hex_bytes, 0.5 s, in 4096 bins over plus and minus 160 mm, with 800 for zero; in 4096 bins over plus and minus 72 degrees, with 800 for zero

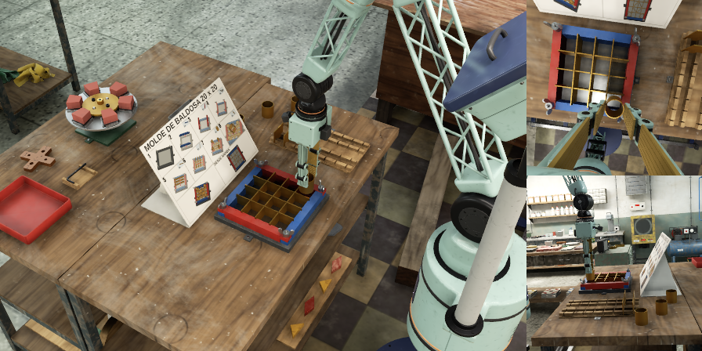R 132 1276 1381, 0 100 0, 52 0 86, 45. Base. Camera 1403, 0 68 73, 100 0 0

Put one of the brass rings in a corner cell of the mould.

80D7F5877800800800CDD800800800
